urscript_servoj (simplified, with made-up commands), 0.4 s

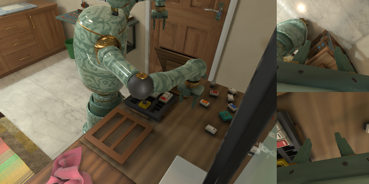R joints 108 63 -99 106 -121 101 139, 502 -331 102, -1 1 -100, 79 -61 -1, 57. L joints 148 74 -114 130 -110 120 -77, 380 319 242, 0 0 -100, 100 0 0, 57. Torso joints 216. Base. Camera 290 -1022 740, -4 77 -64, 100 4 -1
right: servoj([1.8768, 1.0950, -1.7268, 1.8453, -2.1063, 1.7713, 2.4268])
right: rq_move(124)
left: servoj([2.5862, 1.2908, -1.9861, 2.2660, -1.9224, 2.1025, -1.3382])
left: rq_move(123)
set_torso([0.216])
set_base([0.000, 0.000, 0.0000])

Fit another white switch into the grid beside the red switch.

right: servoj([1.8803, 0.9978, -1.7693, 1.3951, -2.0409, 1.7279, 2.1361])
left: servoj([2.5822, 1.2897, -1.9880, 2.2648, -1.9228, 2.0985, -1.3369])
set_torso([0.217])
set_base([0.000, 0.000, -0.0001])
